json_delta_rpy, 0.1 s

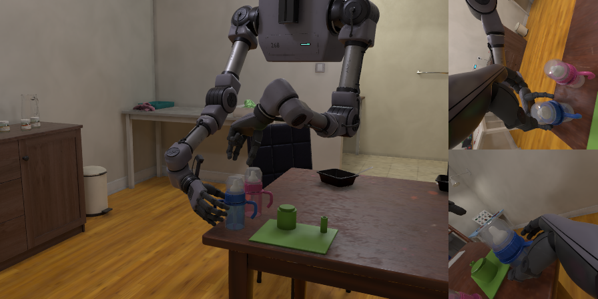R 480 44 69, -40 85 -34, 91 43 0, 80, tips 15 0 125, 25 94 126, 5 94 125, -15 94 122, -38 93 107. L 440 60 205, 36 -12 -93, 34 94 1, 73, tips 15 -3 124, 24 -90 126, 5 -90 126, -11 -40 66, -27 -38 59. Base. Camera 1422 814 475, -75 -63 -19, -64 77 0

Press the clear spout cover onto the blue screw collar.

{"right": {"position": {"x": 6.7, "y": -15.2, "z": 7.6}}, "left": {"position": {"x": -6.4, "y": -0.3, "z": 4.3}}}
